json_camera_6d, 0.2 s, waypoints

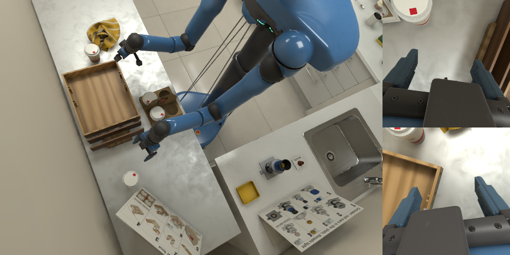R -378 -409 1220, -52 -4 85, 61 -71 34, 94. L -247 114 1092, -54 48 69, -56 -82 13, 94. Base. Camera 2145, 19 -28 -94
{"right": {"position": [-0.378, -0.409, 1.220], "rotation": [-0.596, -0.701, -0.393, 0.614, -0.712, 0.340], "gripper": 0.094}, "left": {"position": [-0.247, 0.114, 1.092], "rotation": [-0.628, 0.321, -0.709, -0.562, -0.817, 0.129], "gripper": 0.094}, "base": [0.000, 0.000, 0.000]}

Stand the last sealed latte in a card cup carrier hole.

{"right": {"position": [-0.390, -0.410, 1.219], "rotation": [-0.586, -0.712, -0.387, 0.627, -0.701, 0.339], "gripper": 0.094}, "left": {"position": [-0.250, 0.124, 1.089], "rotation": [-0.606, 0.352, -0.713, -0.596, -0.794, 0.115], "gripper": 0.094}, "base": [0.000, 0.000, 0.000]}
